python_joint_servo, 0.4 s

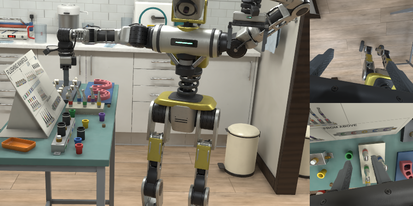R joints 108 111 -101 118 -93 98 72, 254 -490 149, 0 0 -100, -90 -43 0, 40. L joints -13 130 42 106 135 -99 39, 338 272 389, 0 0 -100, 0 -100 0, 110. Torso joints 473. Base. Camera 1832 334 626, -92 -24 -30, -27 96 5
right.servo_j([1.890, 1.934, -1.761, 2.058, -1.619, 1.717, 1.254])
right.gripper.move(0.040)
left.servo_j([-0.227, 2.274, 0.739, 1.847, 2.354, -1.721, 0.688])
left.gripper.move(0.110)
torso.move(0.473)
base.move(0.000, 0.000, 0.000)

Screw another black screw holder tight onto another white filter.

right.servo_j([1.747, 2.180, -1.584, 2.000, -1.609, 1.729, 0.349])
left.servo_j([-0.227, 2.273, 0.738, 1.850, 2.353, -1.719, 0.689])
torso.move(0.474)
